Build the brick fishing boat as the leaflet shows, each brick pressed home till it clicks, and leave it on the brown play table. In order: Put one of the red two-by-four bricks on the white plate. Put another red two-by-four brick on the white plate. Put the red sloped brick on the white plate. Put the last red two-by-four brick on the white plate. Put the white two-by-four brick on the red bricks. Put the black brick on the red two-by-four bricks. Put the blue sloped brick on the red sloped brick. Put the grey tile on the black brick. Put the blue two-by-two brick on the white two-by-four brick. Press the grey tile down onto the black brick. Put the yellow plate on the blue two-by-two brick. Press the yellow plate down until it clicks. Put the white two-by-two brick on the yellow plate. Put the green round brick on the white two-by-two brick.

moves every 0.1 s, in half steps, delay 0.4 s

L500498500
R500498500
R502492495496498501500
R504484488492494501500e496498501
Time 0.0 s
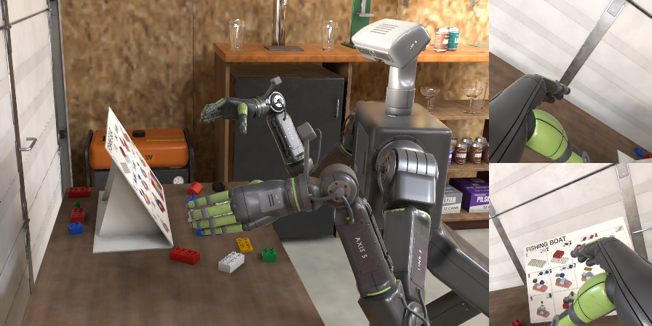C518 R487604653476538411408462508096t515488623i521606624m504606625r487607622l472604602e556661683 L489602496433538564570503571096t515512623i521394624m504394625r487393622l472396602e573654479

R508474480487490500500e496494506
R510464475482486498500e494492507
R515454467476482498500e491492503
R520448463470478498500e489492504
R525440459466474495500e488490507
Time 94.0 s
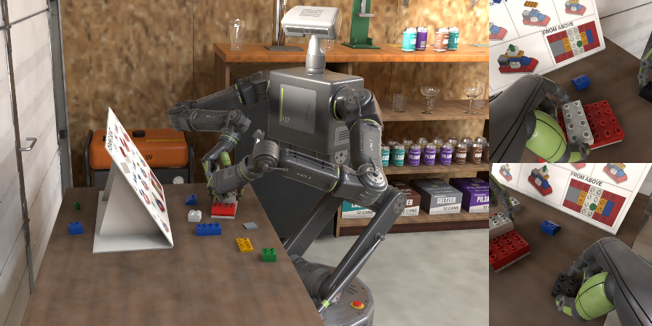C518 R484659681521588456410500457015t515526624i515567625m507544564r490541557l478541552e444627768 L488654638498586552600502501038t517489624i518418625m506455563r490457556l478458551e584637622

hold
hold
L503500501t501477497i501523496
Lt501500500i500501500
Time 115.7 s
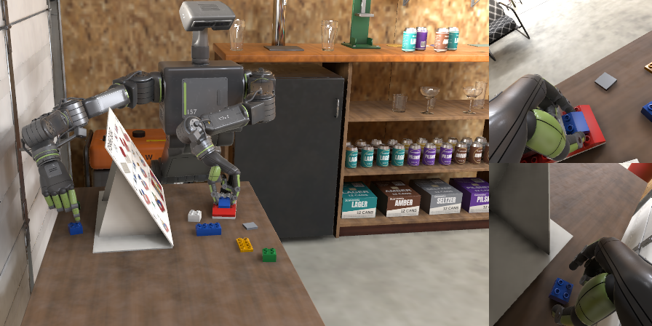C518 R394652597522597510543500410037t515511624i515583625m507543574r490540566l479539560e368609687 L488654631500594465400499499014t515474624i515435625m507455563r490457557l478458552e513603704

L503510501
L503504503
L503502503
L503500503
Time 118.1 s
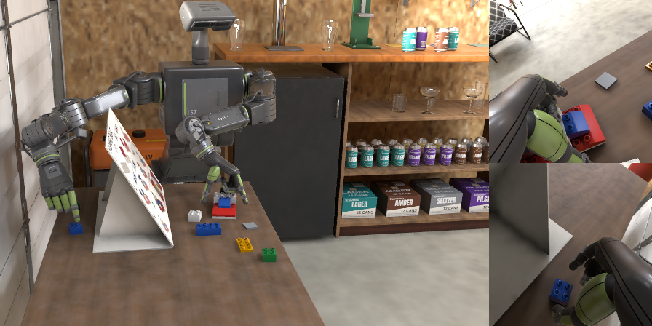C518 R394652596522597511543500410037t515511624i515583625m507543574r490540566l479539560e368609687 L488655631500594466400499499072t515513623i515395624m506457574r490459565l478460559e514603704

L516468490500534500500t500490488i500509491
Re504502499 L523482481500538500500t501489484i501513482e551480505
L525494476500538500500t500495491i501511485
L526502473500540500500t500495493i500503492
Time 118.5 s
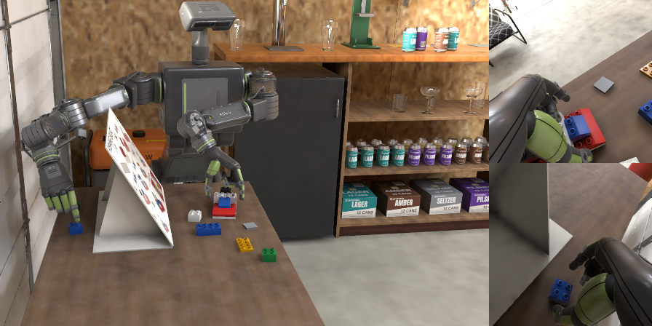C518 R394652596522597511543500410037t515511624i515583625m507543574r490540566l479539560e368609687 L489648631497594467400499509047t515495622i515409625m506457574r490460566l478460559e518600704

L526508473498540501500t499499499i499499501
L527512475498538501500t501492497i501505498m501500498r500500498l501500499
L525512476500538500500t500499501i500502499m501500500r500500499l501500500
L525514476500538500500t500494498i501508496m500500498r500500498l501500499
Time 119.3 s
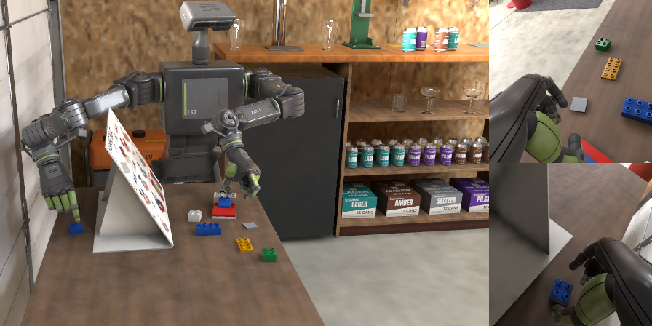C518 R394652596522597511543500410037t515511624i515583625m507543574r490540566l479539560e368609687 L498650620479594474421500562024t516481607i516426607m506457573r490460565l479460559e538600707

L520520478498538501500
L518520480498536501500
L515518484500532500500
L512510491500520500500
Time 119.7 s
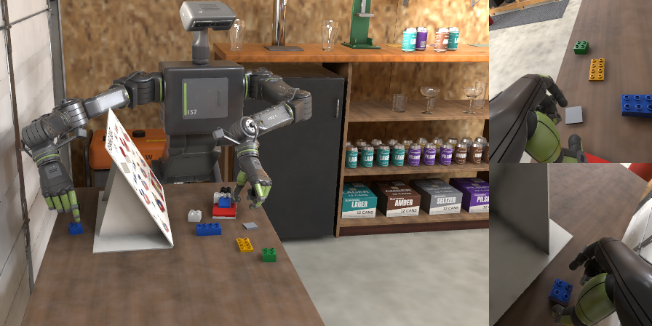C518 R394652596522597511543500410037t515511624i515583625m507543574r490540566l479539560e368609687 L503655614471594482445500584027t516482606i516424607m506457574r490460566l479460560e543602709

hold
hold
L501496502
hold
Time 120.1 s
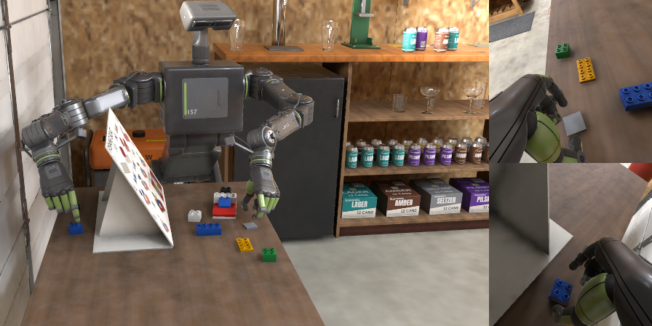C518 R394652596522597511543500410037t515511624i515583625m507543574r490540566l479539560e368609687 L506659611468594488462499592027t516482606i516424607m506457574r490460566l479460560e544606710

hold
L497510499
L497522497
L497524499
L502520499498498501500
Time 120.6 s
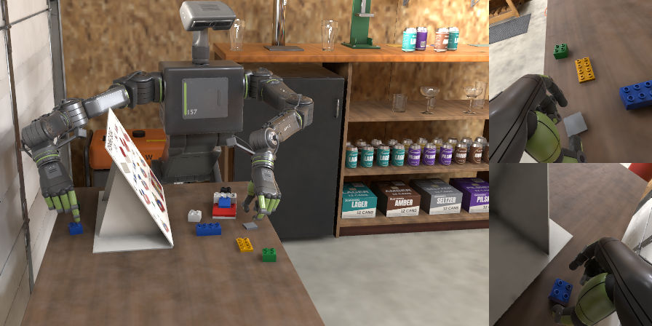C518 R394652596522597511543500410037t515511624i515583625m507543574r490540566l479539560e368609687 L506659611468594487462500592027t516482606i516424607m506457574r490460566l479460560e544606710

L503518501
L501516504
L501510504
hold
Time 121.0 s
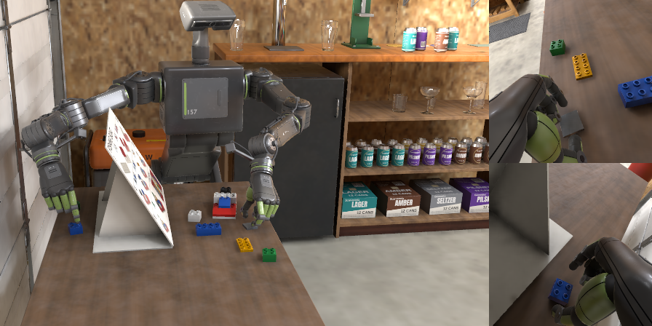C518 R394652596522597511543500410037t515511624i515583625m507543574r490540566l479539560e368609687 L505664610468594487461500592027t516482606i516424607m506457574r490460566l479460560e542609709

hold
L501500502t500495500i500505500
L500500500
L501500502i500505500
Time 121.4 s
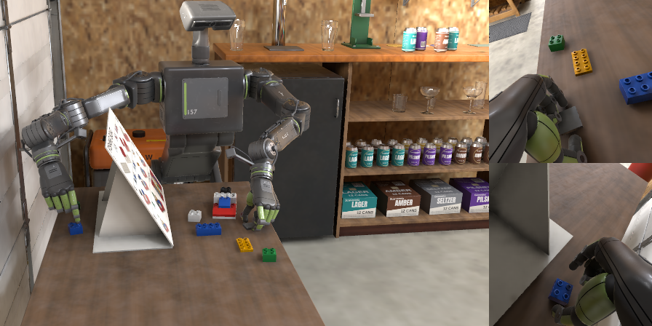C518 R394652596522597511543500410037t515511624i515583625m507543574r490540566l479539560e368609687 L505666610468594486461500592027t516482606i516424607m506457574r490460566l479460560e542611709

Lt500498500i500505500
Lt501498500i501504500
Lt500500501i500505500
Lt499503500i500504500
Li500504500
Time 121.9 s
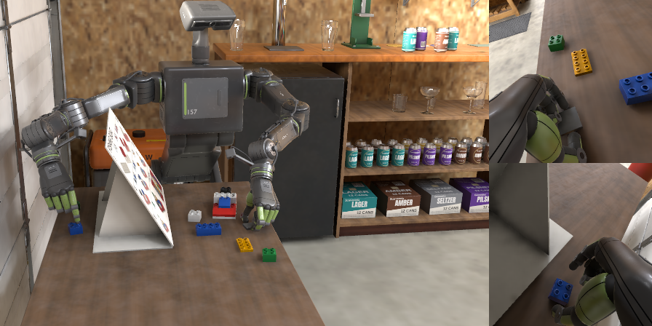C518 R394652596522597511543500410037t515511624i515583625m507543574r490540566l479539560e368609687 L505666610468594487461500592020t516478606i517429607m506457574r490460566l479460560e542611709

Lt500498500i500501500
Lt500494500i500503499m500500498r500500498l500500498
L500496504t501491498i501505497m500500497r500500497
L501478504500496500500i501506497m500500497l501500497
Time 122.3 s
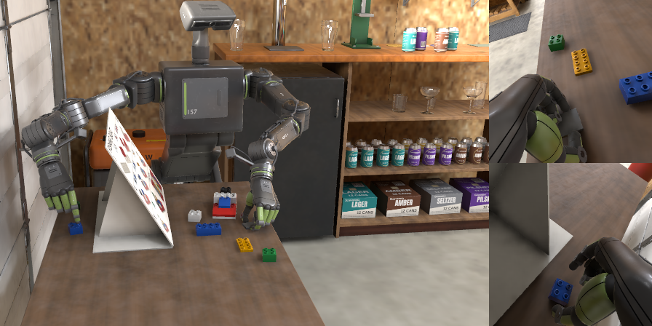C518 R394652596522597511543500410037t515511624i515583625m507543574r490540566l479539560e368609687 L505666610468594487461500592018t517479606i517434607m506457574r490460566l479460560e542611709

L501456504500490500500t500493498i501508497m500500497r500500497
L497442510498480501500t499497499i501506498m500500497r500500497l501499498e505464496
L494444517498470501500i501505498m500500497l500500498e503458497
L490454529498464501500m500500497r500500497l500500498
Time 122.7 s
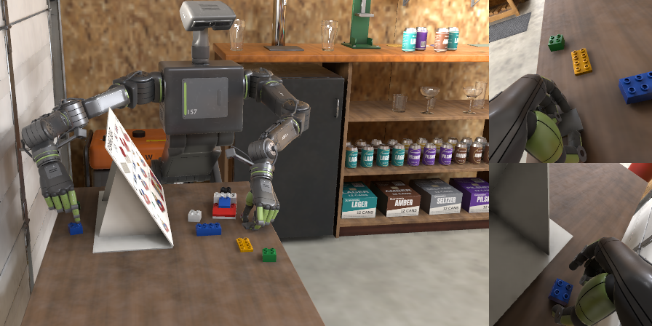C518 R394652596522597511543500410037t515511624i515583625m507543574r490540566l479539560e368609687 L505666610468594487461500592016t517476606i517434608m506457572r490460564l478460558e542610709

L484464542500464500500i501506498m500500497l500500498
L479472548500464500500r500499498l500499498
L478478551498464501500t500496498m500499498l500499498
L477482553498464501500i501507497m500499498r500499498
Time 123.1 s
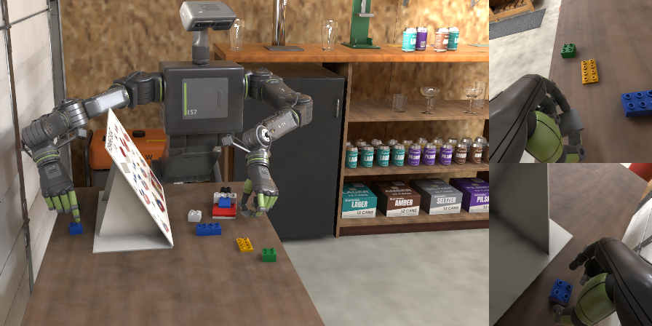C518 R394652596522597511543500410037t515511624i515583625m507543574r490540566l479539560e368609687 L504654613471594479443500582015t517475607i517433608m507457568r490460560l479460555e544602709

L477484553500462500500t499495497i501508496m500499498l500499498
L475488554500462500500t500494497i502509496m500499498r500499498e471486490
L475490554500464500500t500493497i502510496
L475492554500464500500r499499499
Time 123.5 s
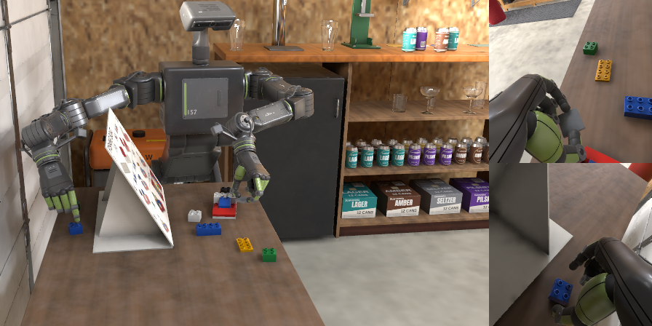C518 R394652596522597511543500410037t515511624i515583625m507543574r490540566l479539560e368609687 L500650621477593472425501566016t517475607i517433608m507456565r490459558l478459553e544599709

L475492554500464500500i501509496r499498499
L475496554500464500500
L475498554498464501500
L475504554498464501500
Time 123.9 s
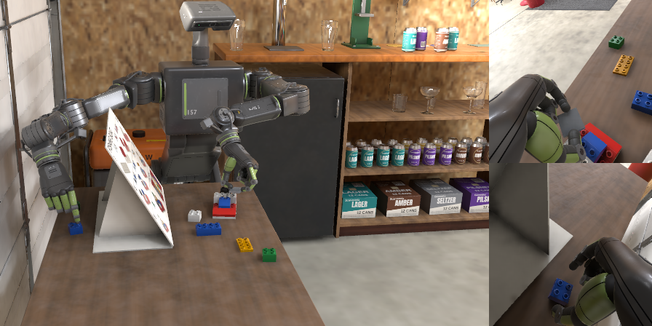C518 R394652596522597511543500410037t515511624i515583625m507543574r490540566l479539560e368609687 L495647632486593466410502543016t517475607i518434608m507455563r490458556l478458551e538597707

L476510551500466500500e456514491
L482520539500470500500e464516494
Re500496500 L491526522500478500500t499494497i501508497e471520498
L497520510t499497497i501505498e482518498
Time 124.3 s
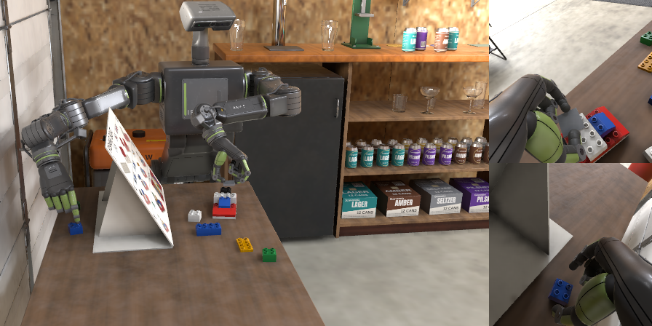C518 R394652596522597511543500410037t515511624i515583625m507543574r490540566l479539560e368609687 L490646643495592462402502517016t517475607i517434608m507455563r490457556l478458551e531599706

L500506504500496500500t499497498m500500501r500500501l500500501e494504500
Lr500501501
Lm500501502r500501502
Ll501501501
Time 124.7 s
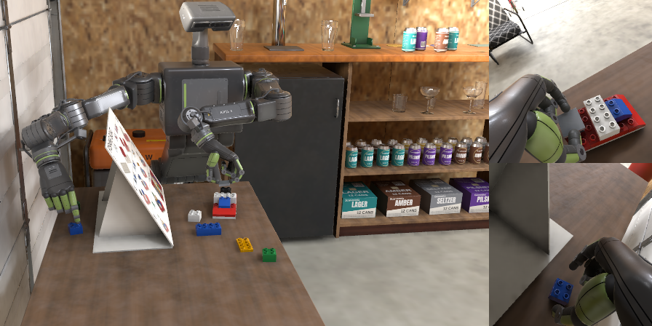C518 R394652596522597511543500410037t515511624i515583625m507543574r490540566l479539560e367608687 L487651650503592462400502498016t517475607i517434608m507455563r490457556l478458551e525603705

hold
R501506504t500505500i500495500 L503498501501502504500t500497498i501507498
R499520503498498501500 L507500502500506511500t500496497m500499499r500499499l500499499
R497528503i500495500 L510502503499508513500m500499498
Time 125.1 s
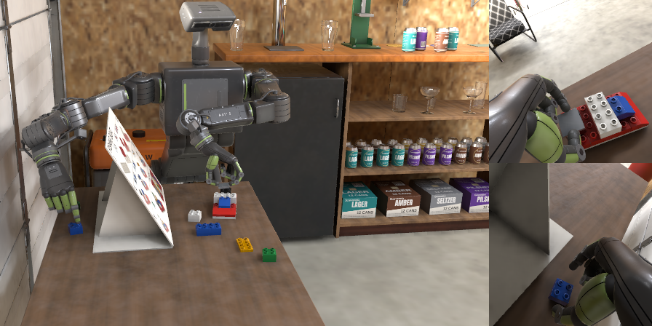C518 R394652596522597511543500410037t515511624i515583625m507543574r490540566l479539560e367609687 L487652650503592462400502497016t517475607i517433608m506455564r490458557l478458552e525603705

R501530504t500504500i500495500 L510500503499506513500i501507497r500499498
R503524503i500495500 L506500504499504509500
Rt500503500i500495500 L505502502
Rt500503500i500495500 L501504502
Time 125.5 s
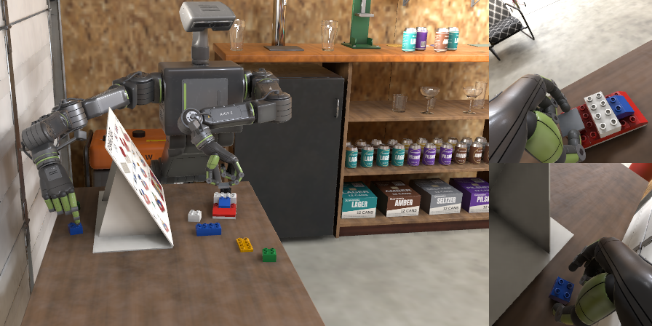C518 R393656596522597510544500410031t515515624i515578625m507543574r490540566l479539560e368611687 L488652650496592462400497501016t517475607i517433609m506455564r490457557l478458552e530603705

Rt500503500i500496500
Rt500504500i500495500 L499500503
Ri500495500 L501500502
Rt500504500i500495500
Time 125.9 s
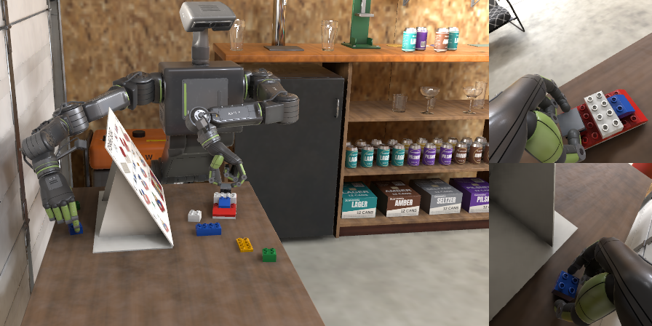C518 R394660596522597510544500410025t515518624i515573625m507543574r490540566l479539560e368612687 L488653650492592462400493503016t517475607i517433609m507455563r490457556l478458551e532604706

Ri500495500 L503500501
Rt499500500i500499500 L503502503
Rt500507499i501492498m499500499r500500499l500501499 L501504504
R501498502t501515497i502485495m500500497r500500497l501500497 L501504502t499495497i501508496
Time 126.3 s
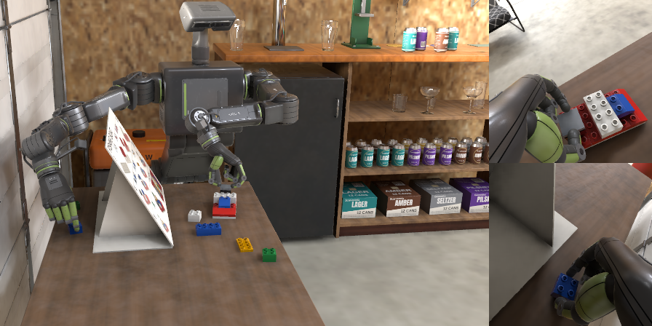C518 R394660596522597510544500410019t515522624i515567625m507543574r490540566l479539560e368612687 L488653650492592462400493502016t517475607i517433609m507455563r490457556l478458551e532604706

Rt502520495i503481494 Lt499494497i502510496
Rm500500497r500500497l501501497 Lt499493497i502511496
Rt502520495i503481494m500500497r500500497l501501497 Lt499492496i502512495
Rm500500497r500500497 Lt499491496i502513494
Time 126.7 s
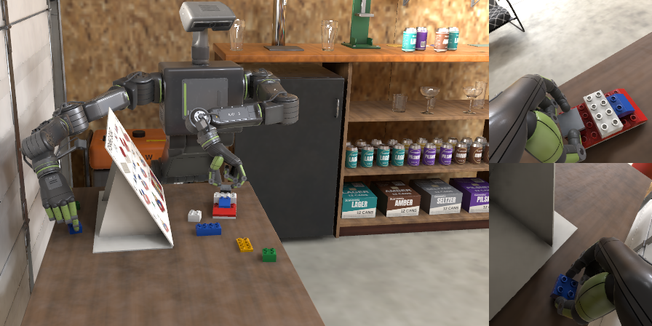C518 R394660596522597510544500410017t515523624i515565625m506543573r490540566l478539559e368612687 L488653650492592461400493502016t517475607i517433608m507455563r490457556l478458551e532604706

Rm500500497r500500497l500500498 L501500502t500495498i501507497
Rm500500497r500500497l500500498 L500498500t501500500i500501500
L498496501t500502500i500498500
Rm500500497r500501498l500501498 L496496501t500505501i500495500
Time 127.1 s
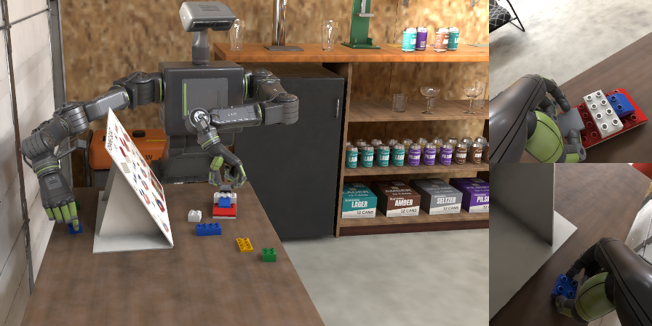C518 R393660596522597510544500410015t515524624i515565625m507544569r490540561l479540555e368612687 L488653650492592461400493502016t517475607i518433608m507455563r490457556l478458551e532604706

L497490503502498495500t499508500i499491500m500501503r500501502l500501501
L501482502509494490500t499505500m500501507r500500504l501502505
Rm500501498r499501499l500501499 L501482502511494490500t499502499i499496499m500502507r500501504l500501503
Lm500500506r500503504l501502503
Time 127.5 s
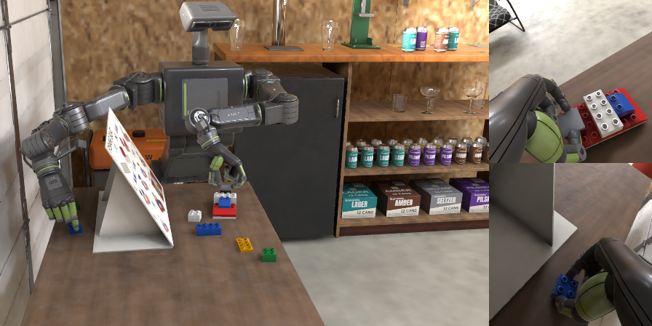C518 R394660596522597510544500410016t515524624i515564625m507544566r490540558l479540553e368612687 L488653650492592462400493502018t517476607i518432608m507455563r490457556l478458551e532604706

L503496501m500500504r500502504l501502503
Rr500501499 Lm500500503r500501505
Lm500500502
Ll500500501
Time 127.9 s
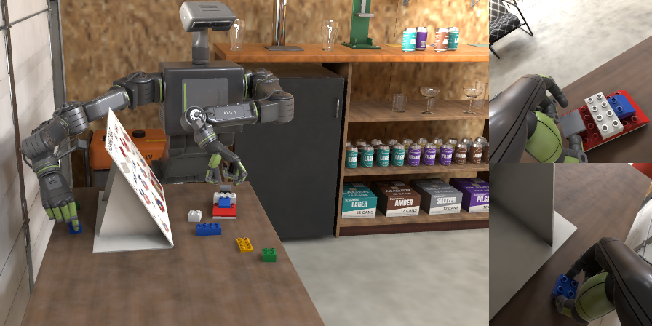C518 R393660596522597510544500410016t515524624i515564625m507544563r490541557l478541551e368612687 L488651650499594467400499499027t516482607i517424608m507457570r490458560l478460555e527602705

Lt500494500i500506500r500500501l500499502
L498498501500498500500t501488500i501512500
L498500501i501512500
L498500501500498500500i501512500
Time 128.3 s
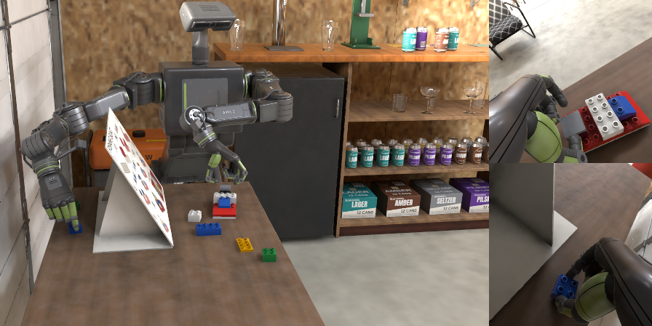C518 R393660596522597510544500410016t515524624i515564625m507545562r490542556l478542551e368612687 L488651650499594467400499499027t516482606i517424607m506456574r490460565l479462558e527602705

Li501505500
Lt500496500i500504500
Lt500496500i500501500
Lt500499498i501507498m500500499r500500499l500500499
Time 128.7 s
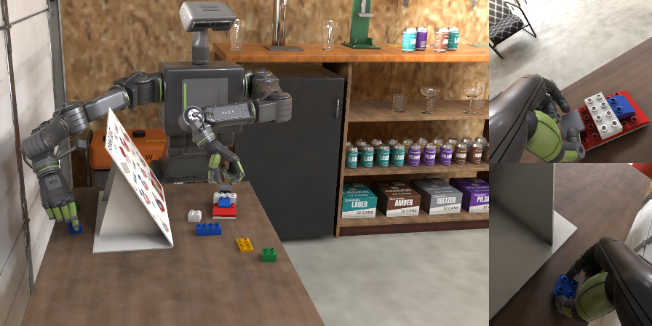C518 R393660596522597510544500410016t515524624i515564625m507545562r490542556l478542551e368612687 L487651650499594467400499498009t517471606i518437608m507456574r490460566l479461559e526602705

L501500502t500501500i500501500m500500501r500500501l501500500
L501510502t501498499i501503499m499500500r500500499
L503520501498500501500t501490496i501508496m500500498r500500498l500500498
L503522501499500509500t500499500i500501500m499500500r499500500l499500500
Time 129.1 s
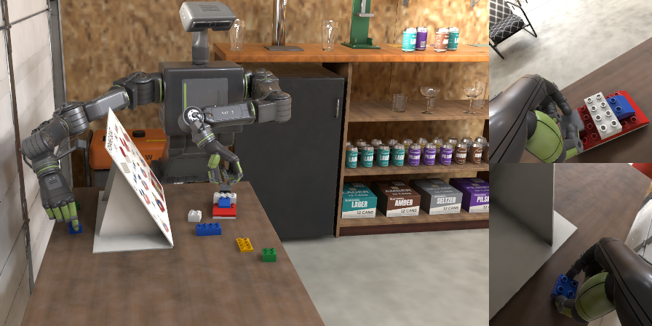C518 R393660596522597510544500410016t515524624i515564625m507545562r490542556l478542551e368612687 L487651650500594467400499498002t517467606i518442607m507456574r490460566l479461559e526602705

L503522503499500515500t499500501i499496502m500500501r500500501l500500501
L503518501501500504500t499503503i498492505
L499516498502500489500t499504504i498491506
L499516496501500480500t499505505i498490506
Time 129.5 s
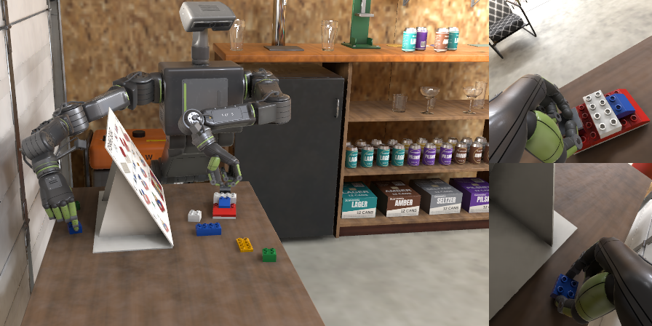C518 R393660596522597510544500410016t515524624i515564625m507545562r490542556l478542551e368612687 L487654650498594466400497498000t518461603i520448604m506457572r490460564l478461558e527604705

L499516496502500482500t499506506i498489507e467500497
L502518499502500499500t499507506i498489506e496502501
L506518504500500517500t499509507i498490506e527510505
L506512504t499509507e522506502
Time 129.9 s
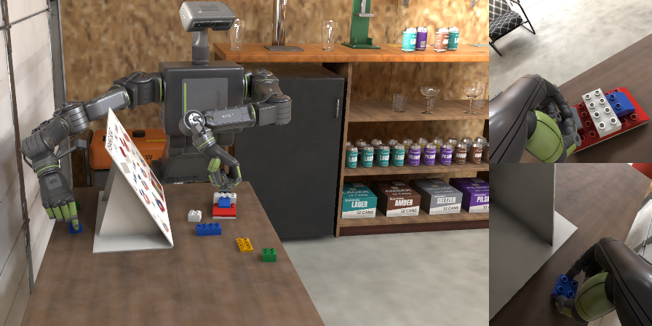C518 R393660597522597510544500410016t515524624i515564625m507545562r490542556l478542551e368612687 L487654649503594466400503497000t518460603i519445605m506456574r490460566l479461560e525605705

L503504503503500501500t499509506i498491506
L500492504t498509505
L500478504i498493505
L501462504
